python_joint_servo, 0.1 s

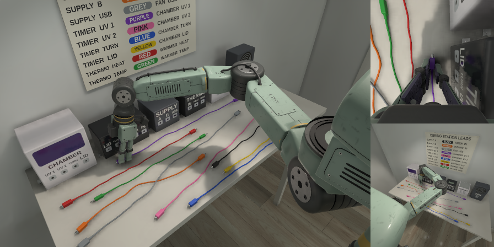R joints 30 94 -92 91 99 -77 -26, 767 196 22, 1 21 -98, 100 -7 0, 11. Torso joints 592. Base. Camera 156 394 647, 61 -48 -63, -63 -77 -3
arm.servo_j([0.526, 1.639, -1.608, 1.580, 1.733, -1.345, -0.458])
arm.gripper.move(0.011)
torso.move(0.592)
base.move(0.000, 0.000, 0.000)

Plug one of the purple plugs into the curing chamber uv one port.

arm.servo_j([0.508, 1.701, -1.582, 1.591, 1.770, -1.357, -0.330])
arm.gripper.move(0.000)
